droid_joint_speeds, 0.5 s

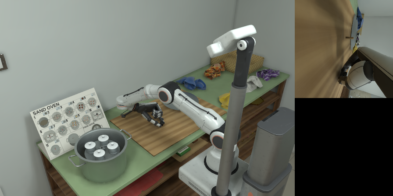R joints -10 64 60 -89 128 28, 595 -65 27, -78 -22 -59, 27 -96 0, 4, tips 21 50 177, 22 88 178, 9 63 92, -14 60 82, -31 58 75. Torso joints 470. Base. Camera -504 925 1110, 67 -54 -51, -64 -77 -2

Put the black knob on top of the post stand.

[0.00, 0.00, 0.00, 0.00, 0.00, 0.00, 0.97, -0.003, -0.012, 0.002, -0.002, 0.014, 0.003, 0.000, 0.002, -0.001, 0.000, 0.000, 0.000, 0.000, 0.000, -0.001, 0.000, 0.000, 0.000, 0.000]
